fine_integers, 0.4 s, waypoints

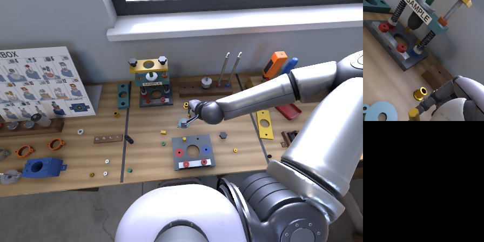R 415 -77 70, 0 14 -99, 99 11 1, 4, tips 13 27 104, 13 50 106, 5 37 57, -8 35 50. Base. Head -6 63. Camera 114 -8 614, 45 -4 -89, -10 -99 0
41469,-7652,7011,-20249,-22690,-1562,376,1293,2712,10424,1304,4990,10585,535,3705,5651,-841,3536,5003,0,0,0,-1004,10984

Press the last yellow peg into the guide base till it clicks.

37913,-8768,6938,-13441,-23424,-3764,0,1354,3134,10319,1351,4508,10455,532,3710,5589,-839,3534,5012,-12,11,0,-988,10956
